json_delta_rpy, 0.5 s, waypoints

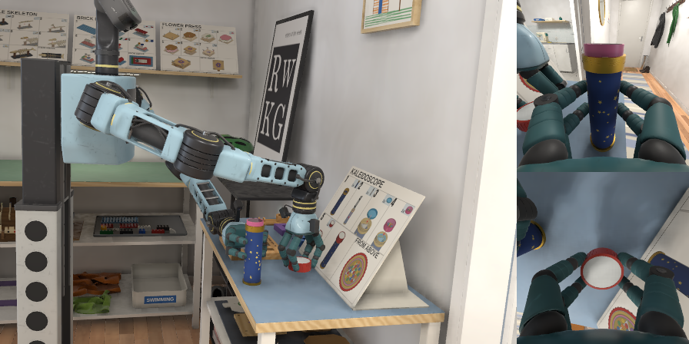R 573 -237 47, 0 1 -100, 87 49 0, 39, tips 19 -29 130, 19 27 130, -19 26 131, -19 -28 131. L 448 -255 90, 31 -95 -4, -95 -31 0, 35, tips 19 26 130, 19 -25 131, -19 -25 130, -19 26 131. Camera 280 -1559 501, 13 98 -17, 99 -12 5

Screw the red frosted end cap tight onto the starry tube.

{"right": {"position": {"x": 3.4, "y": -6.1, "z": 41.9}, "rotation": {"roll": 0.4, "pitch": 1.7, "yaw": 9.1}, "grip": 0.21, "thumb": {"thumb_x": -1.0, "thumb_y": 13.0, "thumb_z": -3.0}, "index": {"index_x": 0.0, "index_y": -22.1, "index_z": -7.0}, "middle": {"middle_x": 0.0, "middle_y": -22.0, "middle_z": -7.0}, "ring": {"ring_x": 0.0, "ring_y": 24.0, "ring_z": -8.0}}, "left": {"position": {"x": 0.0, "y": -0.1, "z": -0.7}, "rotation": {"roll": 0.1, "pitch": 0.5, "yaw": -0.5}, "grip": 0.19, "thumb": {"thumb_x": 0.0, "thumb_y": -20.0, "thumb_z": -7.0}, "index": {"index_x": 0.0, "index_y": 34.2, "index_z": -15.9}, "middle": {"middle_x": 0.0, "middle_y": 34.2, "middle_z": -15.9}, "ring": {"ring_x": 0.0, "ring_y": -35.3, "ring_z": -15.8}}}
